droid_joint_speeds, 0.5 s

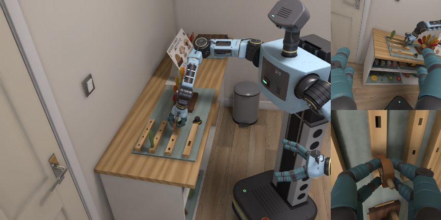R joints 95 41 -117 96 72 -69 95, 532 -240 92, 23 -21 -95, 80 -52 31, 9, tips 19 -13 130, 19 13 131, -19 12 131, -19 -14 130. L joints -34 35 64 117 126 -84 52, 341 395 321, 63 -74 -23, -66 -67 35, 112, tips 19 66 131, 19 -66 131, -19 -66 131, -19 66 131. Torso joints 714. Base. Camera 902 1006 1125, -20 -79 -58, -94 32 -10

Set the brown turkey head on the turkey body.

[0.31, 0.26, 0.02, 0.29, 0.15, -0.20, -0.11, 1.00, 0.000, 0.000, 0.000, 0.000, 0.000, 0.000, 0.000, 0.000, 0.000, 0.000, 0.000, 0.000, 0.00, 0.00, 0.01, 0.00, 0.00, 0.00, 0.01, 0.00, 0.000, 0.000, 0.000, 0.000, 0.000, 0.000, 0.000, 0.000, 0.000, 0.000, 0.000, 0.000, -0.002, 0.000, 0.000, 0.000]
